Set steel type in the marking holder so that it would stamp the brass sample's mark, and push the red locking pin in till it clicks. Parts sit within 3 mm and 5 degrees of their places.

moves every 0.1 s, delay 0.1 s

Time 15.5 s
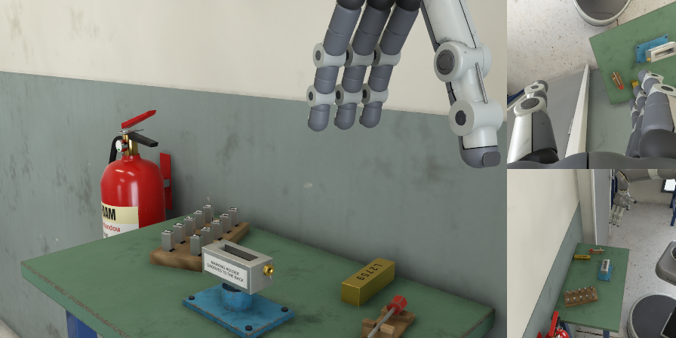C514 R532519364500600500464500593152t500408676i530590678m500590678r470590678e442411348

hold
Ri500503499r500503499
Ri500513494r500513494
Ri500520490r500520490
Ri500527483r500527483
Ri500521485r500521485
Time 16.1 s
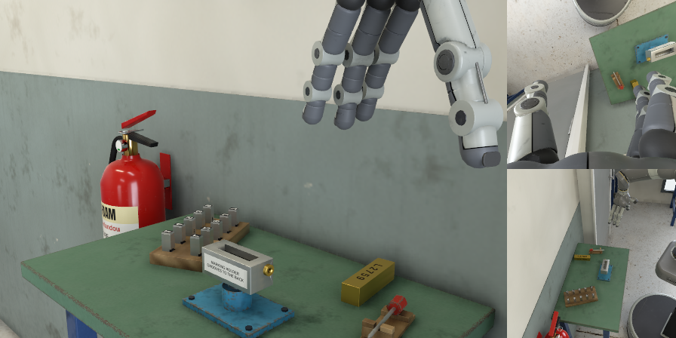C514 R532519364500600500464500593152t500408676i530606671m500590678r470606671e442411348

Ri500513490r500513490
Ri500507494r500507494
hold
Rt500496498i500499500m500498500r500499500
Rt500499497i500485511m500496500r500485511
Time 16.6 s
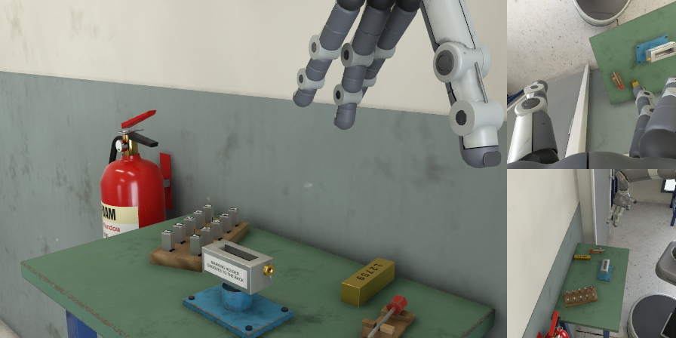C514 R532519364500600500464500593152t500407676i530624657m500590678r470624657e442411348

Rt500504501i500478515m500478506r500478515
Rt500530510i500478514m500475506r500478514
Rt500539511i500477512m500475505r500477512
Rt500540509i500476510m500479502r500476510
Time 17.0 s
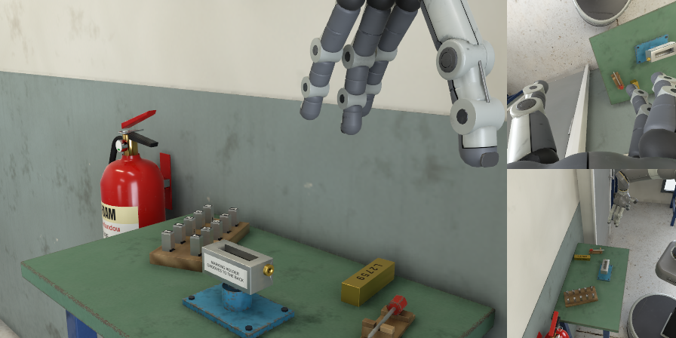C514 R532519364500600500464500593124t500420680i530601673m500568684r470601673e442411348

Rt500539503i500475509m500484500r500475509
Rt500530500i500475507m500487499r500475507
Rt500522498i500476505m500490498r500476505
Rt500516497i500481502m500491498r500481502
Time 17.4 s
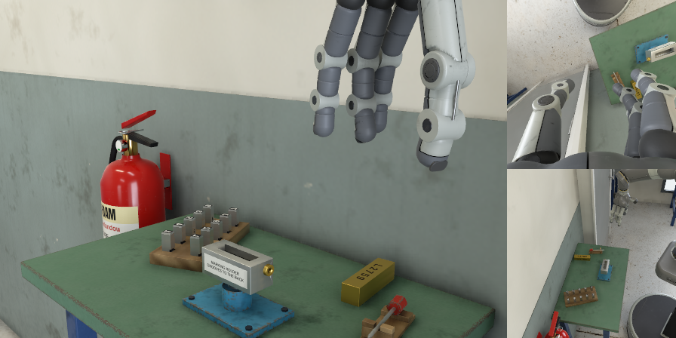C514 R532519364500600500464500593061t500463686i530571684m500548684r470571684e442411348

Rt500514495i500487500m500492497r500487500
Rt500514494i500490499m500492497r500490499
Rt500515492i500491499m500493497r500491499
Rt500512493i500491498m500495497r500491498
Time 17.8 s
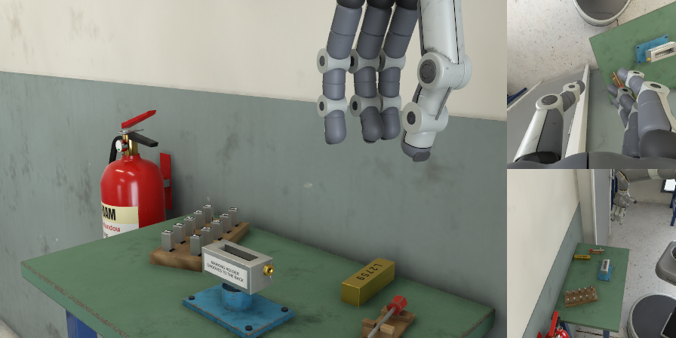C514 R532519364500600500464500593034t500480681i530552684m500537680r470552684e442411348

R496503507500505500500i500492498r500492498
R489509518501512500500i500493497r500493497
R483514530501519500500i500493497r500493497
R478518538501524500500i500493497r500493497
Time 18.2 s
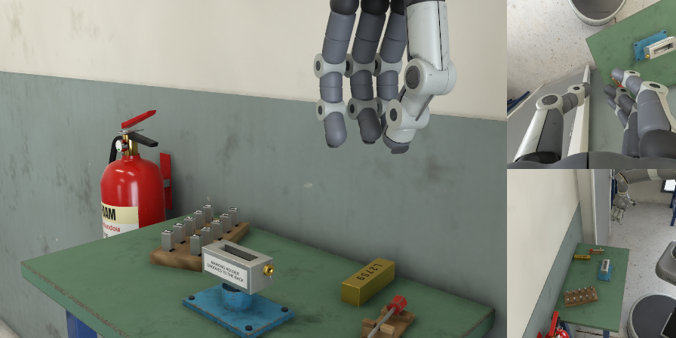C514 R529521369500600501476499597020t500489675i530542681m500533678r470542681e441411349

R475520542501527500500i500494497r500494497
R474520543502528500500
R475520542502528500500
R475520542502529500500
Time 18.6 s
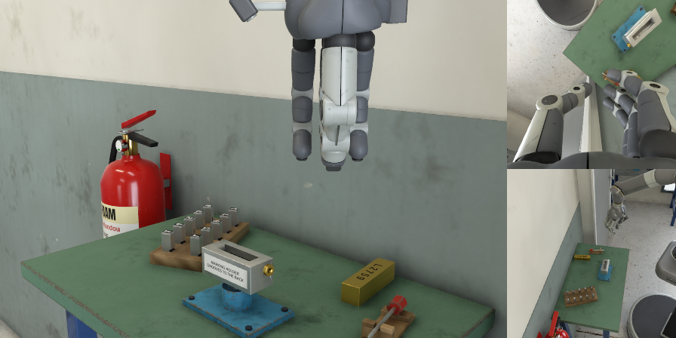C514 R518530388501600502518498598020t500489675i530535678m500533678r470535678e439411354

R475520543502529499500
R474520542502528499500
R474520542502528499500
R475521542502528499500
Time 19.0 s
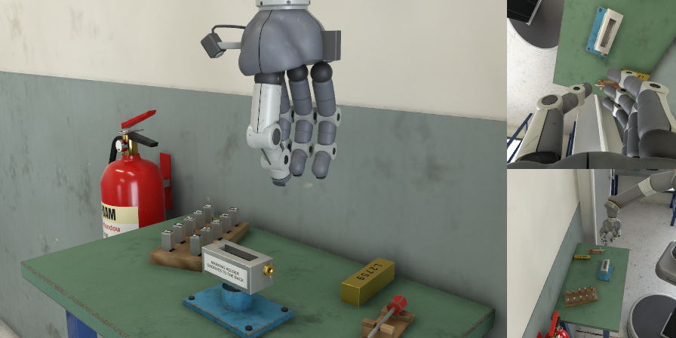C514 R507540407503600503558495581020t500489675i530534678m500533678r470534678e439412361

R475521543502528499500
R475520543502528499500
R474520543502528498500e491510532
R475520543502528498500
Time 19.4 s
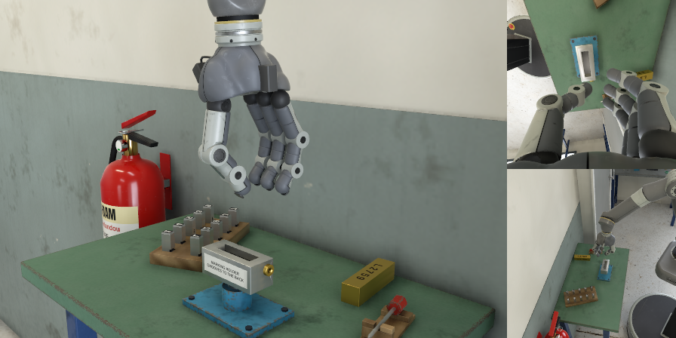C514 R496549427506600503587493549020t500489675i530534678m500533678r470534678e437416374

R475520543501528498500
R475520542501529499500
R475520542501529499500
R475520542501528498500
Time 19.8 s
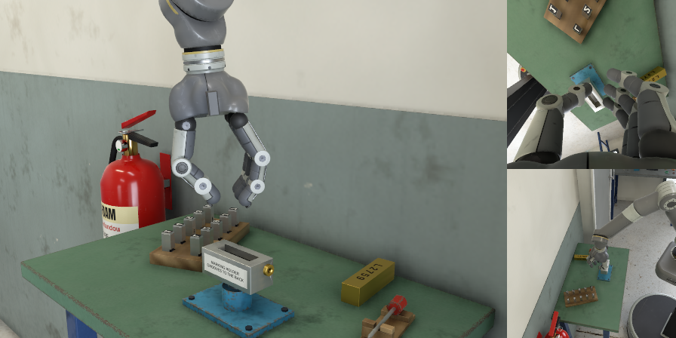C514 R485558446509600500599491507020t500489675i530534678m500533678r470534678e432424391

R475521541501526498500
R477522538500524498500
R484522527500518499500
R493521513501509499500
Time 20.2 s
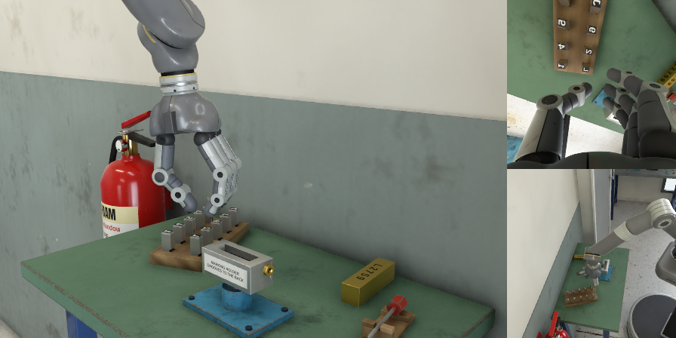C514 R475568464511599495594488469020t500489675i530534678m500533678r470534678e424436407

R499514503501503500500
R500505500
R500500500501500500500
hold
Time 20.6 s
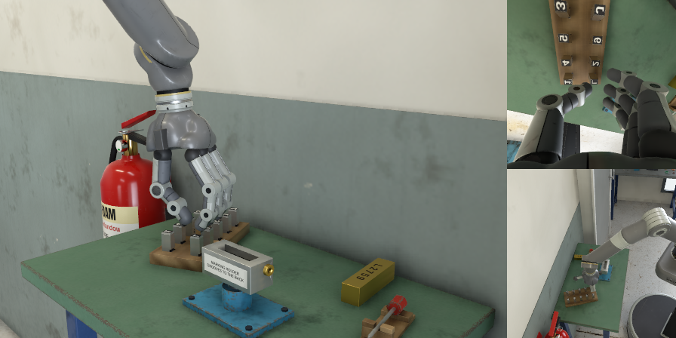C514 R474573466511599495592488464020t500489675i530534678m500533678r470534678e424438409

hold
hold
hold
R500508499
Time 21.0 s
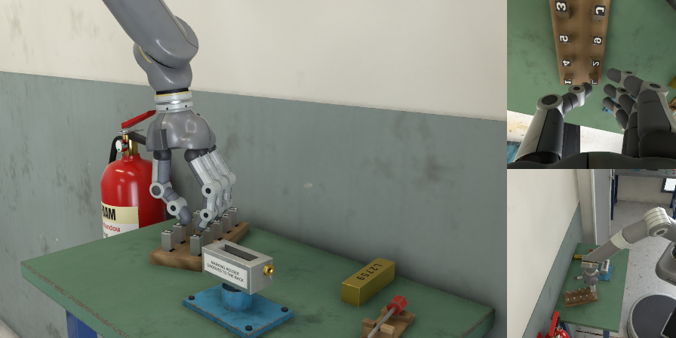C514 R474573466511599495592488463020t500489675i530534678m500533678r470534678e424438409

R499516499
R500517499
R500514500
R500511499
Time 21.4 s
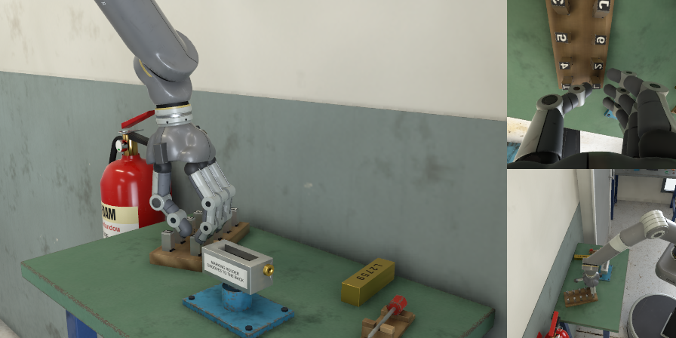C514 R474579466511599495592488464020t500489675i530534678m500533678r470534678e425441411

R500509499
R500505500
hold
hold
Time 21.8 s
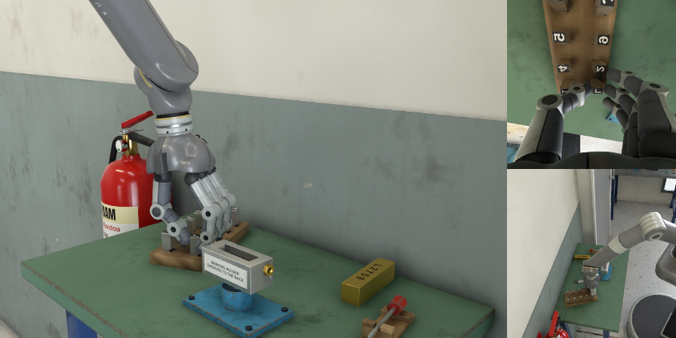C514 R473582466511599496592488463020t500489675i530534678m500533678r470534678e425443413

Rt500502499m500496500
hold
hold
hold
Rt500503499m500497500
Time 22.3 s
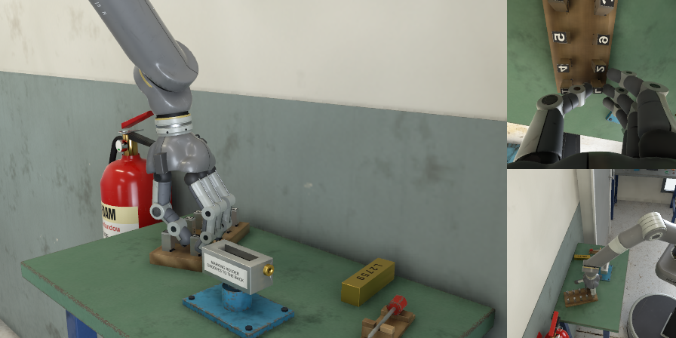C514 R473582466511599496592488463016t500490674i530534678m500530678r470534678e425443413

Rt500504498m500496500
Rt500505498m500495500
Rm500495500
Rm500494499
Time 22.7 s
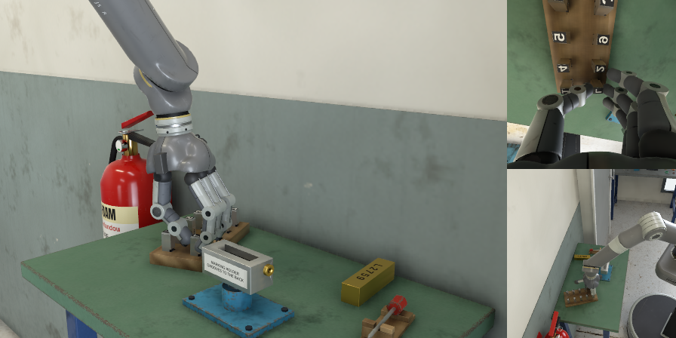C514 R473582466511599496592488463014t500492674i530534678m500529679r470534678e425443413

Rt500503499m500493498
hold
hold
R500488500
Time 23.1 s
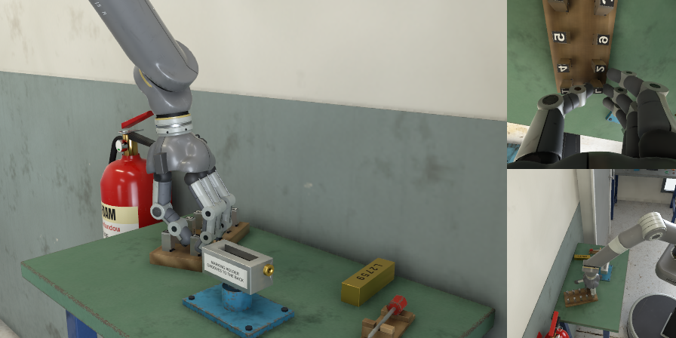C514 R473582466511599496592488463014t500492674i530534678m500529679r470534678e425443413

R501474498500499500500
R505464490500494500500
R509463480499487500500
R515471472499480501500
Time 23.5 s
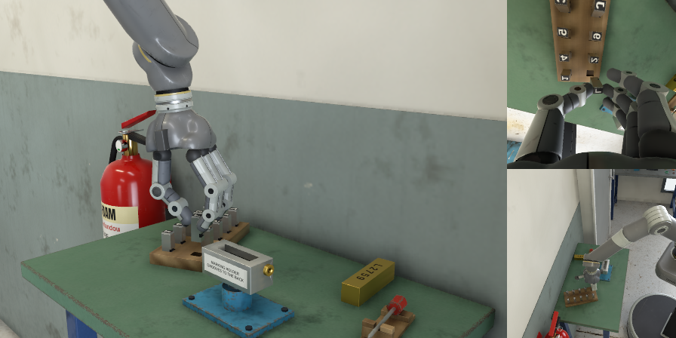C514 R476568461512599497596487473014t500492674i530534678m500529679r470534678e425433404

R518481465498476501500
R520487462498474500500
R518489462498473500500
R518490461498474499500
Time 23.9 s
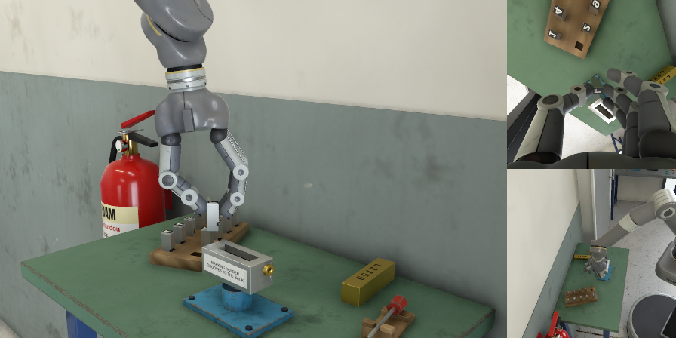C514 R484562445512599499598488513014t500492674i530534678m500529679r470534678e432423390

R519490461498474499500
R519489462498473500500
R520489462498474500500
R518492464498476499500
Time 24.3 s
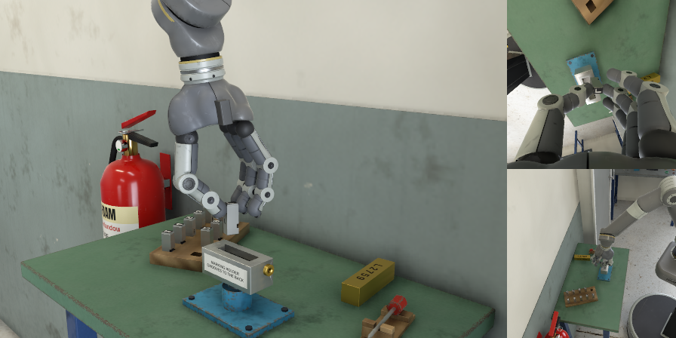C514 R492557427513599503585487551014t500492674i530534678m500529679r470534678e437417376

R515496469499478499500
R510504480499486500500
R505511491499494500500
R502510498
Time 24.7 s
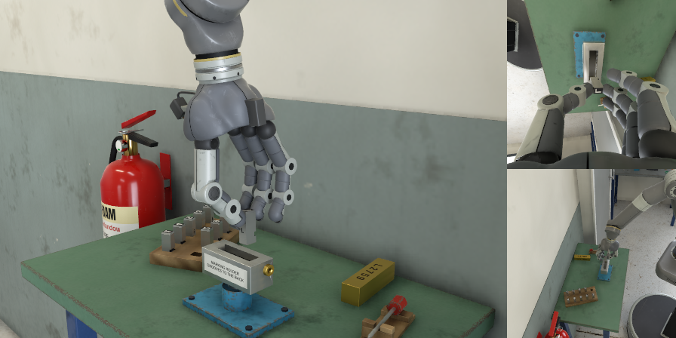C514 R497559418513599504571488570014t500492674i530534678m500529679r470534678e440416370

hold
hold
hold
hold
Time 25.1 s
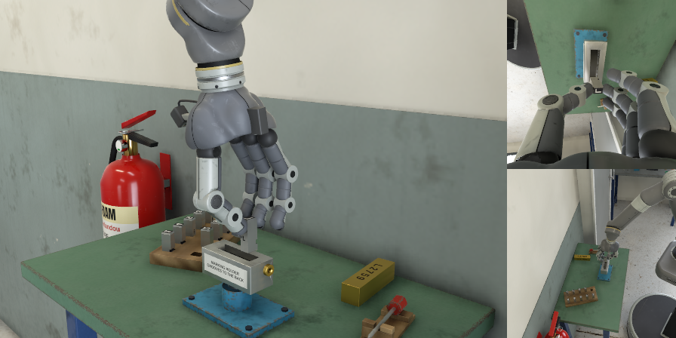C514 R497559418513599504571488570014t500492674i530534678m500529679r470534678e441416371

hold
hold
R500501499501499498500
R499503499502499496500
R499505499
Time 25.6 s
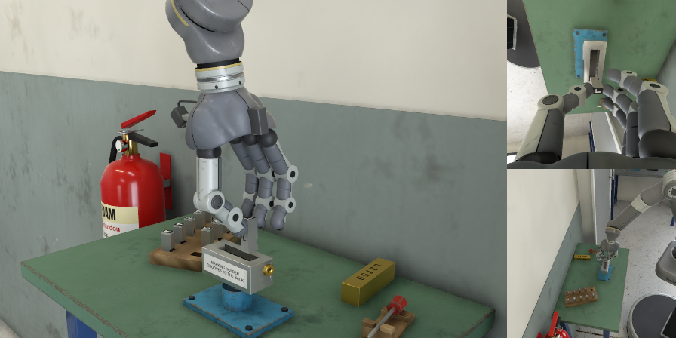C514 R497560418515599505570486570014t500492674i530534678m500529679r470534678e440416371

R500508500
R502511499
R502512499
R501512499
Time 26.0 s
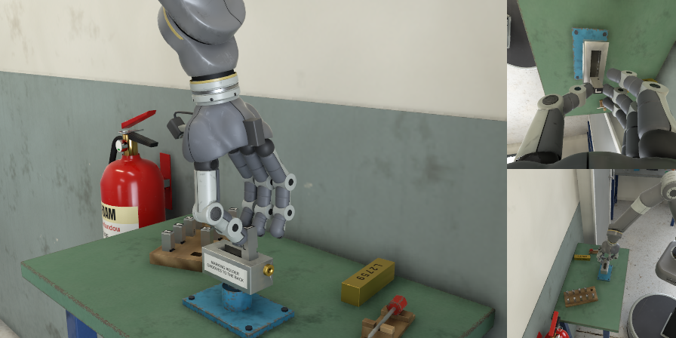C514 R497564417516598506570484570014t500492674i530534678m500529679r470534678e442417374

R501511499
R500507499
hold
Rt500499500m500500499
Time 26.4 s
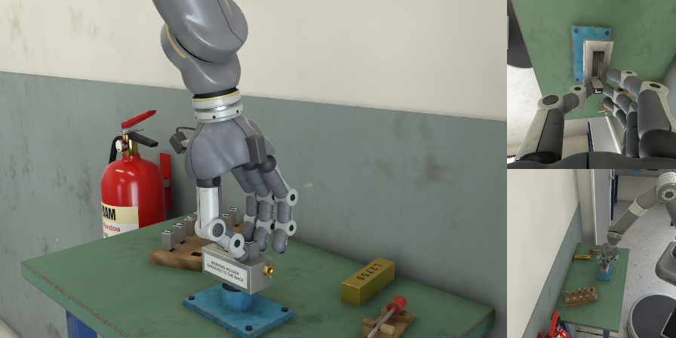C514 R497568417517598506570484570014t500492674i530534678m500529679r470534678e443419376

hold
Rt500494503m500502500
Rt500490505m500502500
Rt500488505m500502500
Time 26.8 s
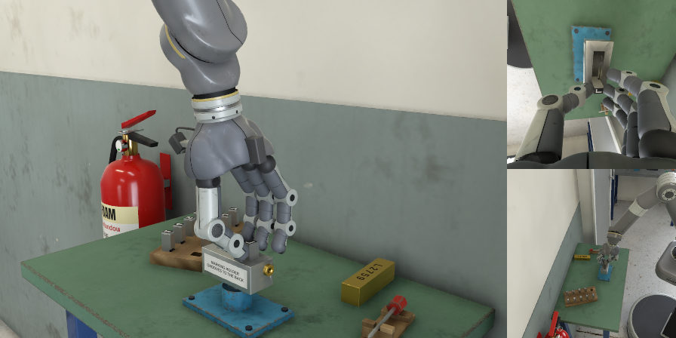C514 R497568417517598506570484570017t500491674i530534678m500531678r470534678e443419375

Rt500487505m500501500
Rt500487504m500499500
Rt500489503
Rt500491502
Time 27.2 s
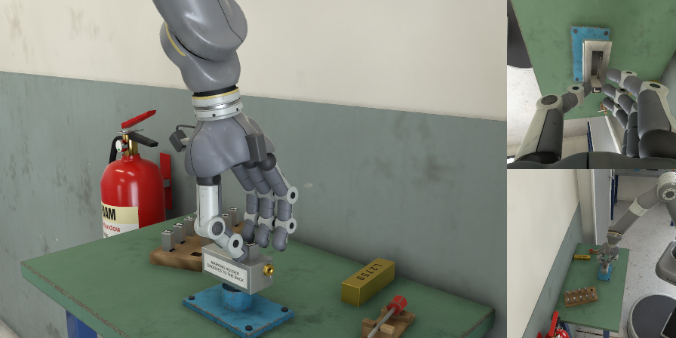C514 R497567417517598506570484570024t500485677i530534678m500532678r470534678e443419375

Rt500502499m500501500
Rt500507498m500501500
Rt500507498
Rt500505499
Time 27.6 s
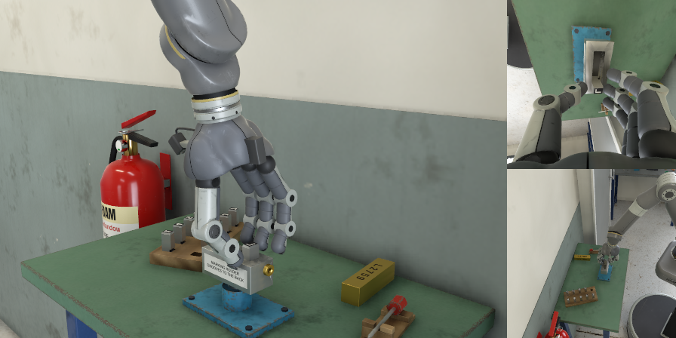C514 R497568417517598506570484570025t500483677i530534678m500532678r470534678e443419376

Rt500507498
Rt500508497
R501498500t500508497
R501488500t500502499
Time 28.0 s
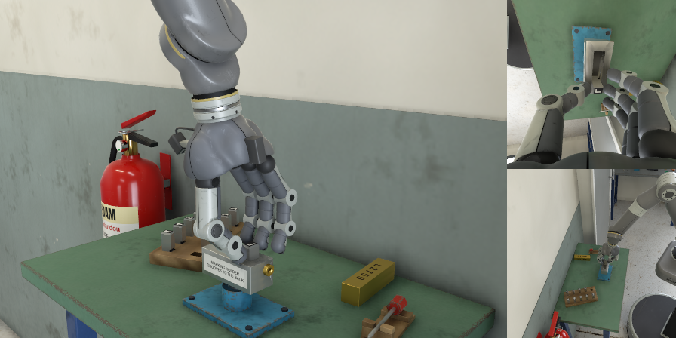C514 R497568417516598506570484570019t500489675i530534678m500532678r470534678e443419375

R500478504500502500500t500500499
R494478517500509500500t500497501
R488486531501518501500
R485497541501523502500t500497501
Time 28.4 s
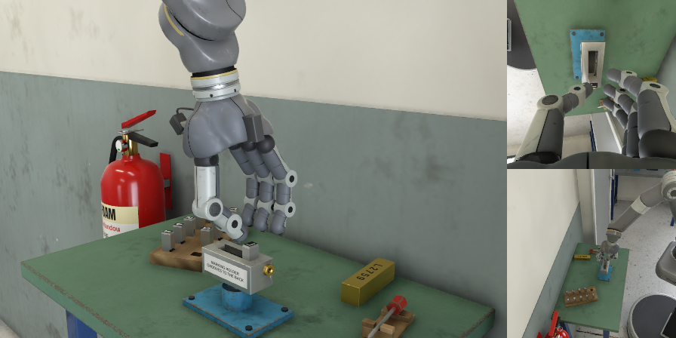C514 R495560422517598505576484562019t500489675i530534678m500532678r470534678e438417375

R484506545501525502500e488515536
R484510545501526501500
R483510545501525501500
R484510545502525501500
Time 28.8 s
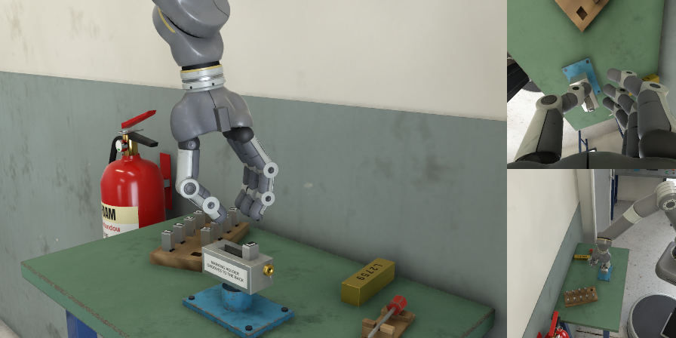C514 R489562442515599500595486528021t500487676i530534678m500532678r470534678e433425391

R484510545502526501500
R484510544502526501500
R483510544503525501500
R485512540503522500500
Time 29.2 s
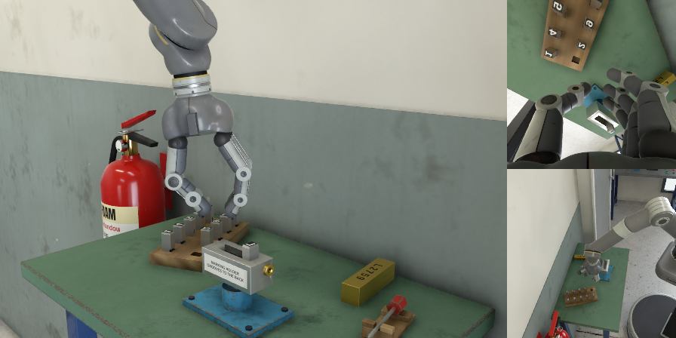C514 R481567462513599496598487488021t500487676i530534678m500532678r470534678e427436406

R488514533502519500500
R493516521501512500500
R498516508501504500500
R500509501501501500500
